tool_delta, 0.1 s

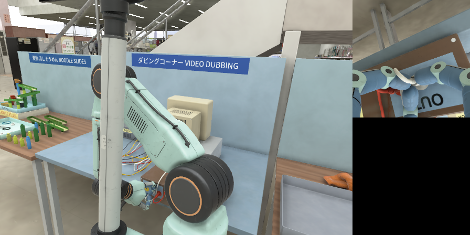R -90 580 757, 49 59 64, -23 -62 75, 6, tips 0 -9 132, 14 5 134, -8 4 128. Base. Camera 622, 1 29 96, 100 -4 0

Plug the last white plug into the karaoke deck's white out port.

R496504505500500500494t500510492i479490483m513494492 B500500500
